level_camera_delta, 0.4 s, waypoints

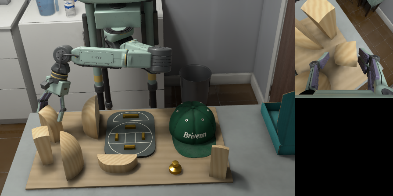R -417 975 1209, -30 88 -37, -85 -6 53, 82. Base. Camera 1898, -2 60 80, 100 4 0

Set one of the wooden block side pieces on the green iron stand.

R492526488500500499500 B500500500
